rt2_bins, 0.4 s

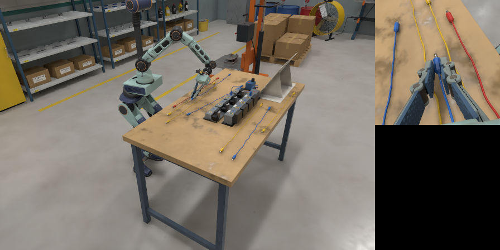R 471 -32 46, -21 -74 -64, -96 28 -1, 13. Base. Camera 1185 -1739 944, -35 77 -53, 92 40 -2

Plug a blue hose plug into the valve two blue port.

0 151 129 158 164 116 86 255 128 128 128
